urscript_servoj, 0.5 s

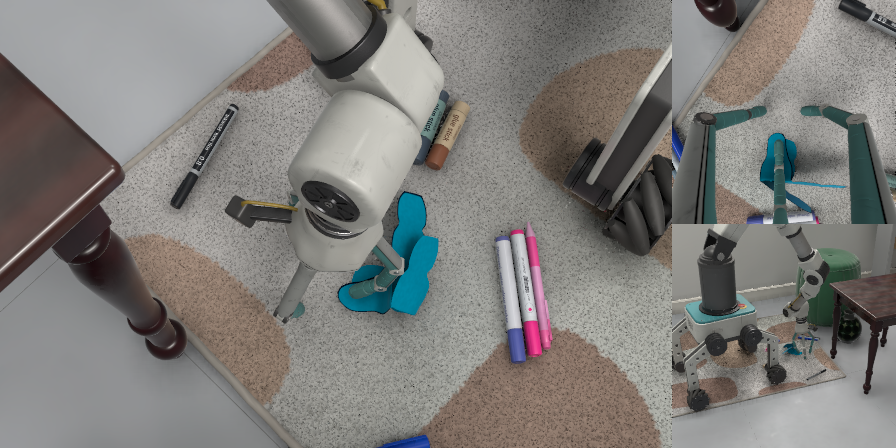R joints 65 10 -123 63 33 -48 -84, 459 -47 26, 7 -10 -99, -100 -5 -6, 62, tips 0 -37 200, 31 18 200, -37 11 199. Torso joints 32. Base. Camera 662 149 916, -27 -23 -93, -60 80 -2
servoj([1.1369, 0.1795, -2.1389, 1.1000, 0.5706, -0.8358, -1.4636])
rq_move(165)
set_thumb([0.000, -0.037, 0.200])
set_index([0.031, 0.018, 0.200])
set_middle([-0.037, 0.011, 0.199])
set_torso([0.032])
set_base([0.000, 0.000, 0.0000])

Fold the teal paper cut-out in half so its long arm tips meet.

servoj([1.1397, 0.1944, -2.1351, 1.1012, 0.5833, -0.8016, -1.4821])
rq_move(142)
set_thumb([0.000, -0.040, 0.200])
set_index([0.034, 0.020, 0.200])
set_middle([-0.047, 0.027, 0.200])
